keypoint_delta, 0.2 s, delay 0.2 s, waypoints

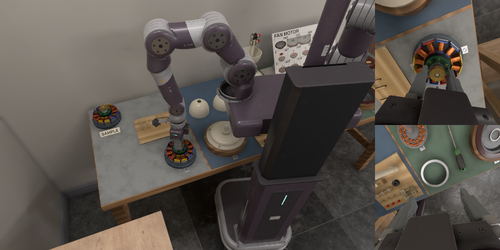R 661 720 953, 0 100 0, 100 0 8, 94. L -61 872 709, 0 100 1, -18 1 -98, 41. Base. Camera 967, -2 73 68, 100 3 0

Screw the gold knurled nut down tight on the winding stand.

R500500500 L500500500505500499496500500 B500500500
